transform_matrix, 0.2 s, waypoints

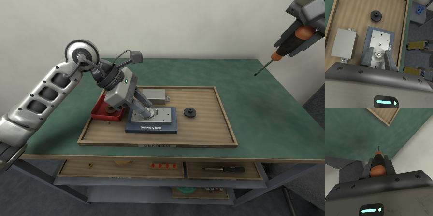R 472 -275 239, 49 -6 -87, 62 73 30, 29. L 408 67 69, 2 -60 -80, -100 -4 0, 32. Base. Head 3 46. Camera 120 4 377, 69 4 -72, 6 -100 0
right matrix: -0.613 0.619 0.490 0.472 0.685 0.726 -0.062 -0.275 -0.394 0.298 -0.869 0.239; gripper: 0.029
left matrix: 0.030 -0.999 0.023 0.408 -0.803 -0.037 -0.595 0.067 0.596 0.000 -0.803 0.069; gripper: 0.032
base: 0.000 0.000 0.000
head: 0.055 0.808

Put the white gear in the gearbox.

right matrix: -0.615 0.617 0.492 0.471 0.682 0.728 -0.060 -0.275 -0.395 0.299 -0.869 0.239; gripper: 0.019
left matrix: 0.036 -0.999 0.031 0.408 -0.805 -0.047 -0.592 0.067 0.593 -0.003 -0.805 0.087
